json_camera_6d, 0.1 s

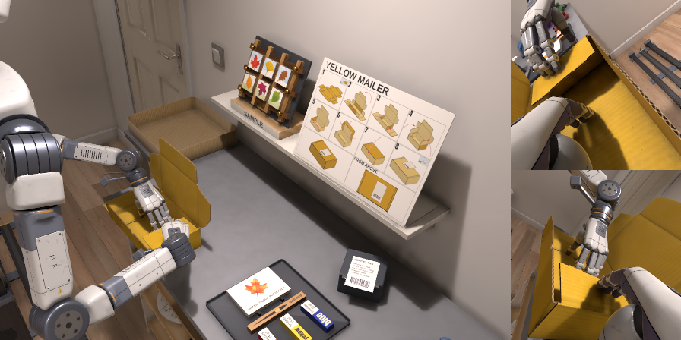R -249 228 1429, -8 55 83, -23 -82 52, 96, tips 15 -12 123, 21 106 124, 4 105 126, -12 107 121, -28 105 102. L -347 178 1589, 3 82 57, -63 -42 65, 96, tips 15 13 123, 21 -106 124, 4 -108 125, -13 -107 121, -28 -105 102. Base. Camera 1899, -1 -81 -58
{"right": {"position": [-0.249, 0.228, 1.429], "rotation": [-0.969, 0.149, -0.197, -0.232, -0.822, 0.521], "gripper": 0.096, "thumb": [0.015, -0.012, 0.123], "index": [0.021, 0.106, 0.124], "middle": [0.004, 0.105, 0.126], "ring": [-0.012, 0.107, 0.121], "little": [-0.028, 0.105, 0.102]}, "left": {"position": [-0.347, 0.178, 1.589], "rotation": [-0.778, 0.376, -0.504, -0.628, -0.423, 0.653], "gripper": 0.096, "thumb": [0.015, 0.013, 0.123], "index": [0.021, -0.106, 0.124], "middle": [0.004, -0.108, 0.125], "ring": [-0.013, -0.107, 0.121], "little": [-0.028, -0.105, 0.102]}, "base": [0.000, 0.000, 0.000]}

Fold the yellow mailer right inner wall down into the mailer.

{"right": {"position": [-0.241, 0.227, 1.436], "rotation": [-0.915, 0.231, -0.331, -0.366, -0.820, 0.441], "gripper": 0.096, "thumb": [0.015, -0.012, 0.123], "index": [0.021, 0.106, 0.124], "middle": [0.004, 0.105, 0.126], "ring": [-0.012, 0.107, 0.121], "little": [-0.029, 0.105, 0.102]}, "left": {"position": [-0.349, 0.184, 1.595], "rotation": [-0.779, 0.366, -0.510, -0.627, -0.446, 0.639], "gripper": 0.090, "thumb": [0.015, 0.010, 0.124], "index": [0.021, -0.106, 0.124], "middle": [0.004, -0.103, 0.126], "ring": [-0.013, -0.108, 0.121], "little": [-0.028, -0.105, 0.102]}, "base": [0.000, 0.000, 0.000]}
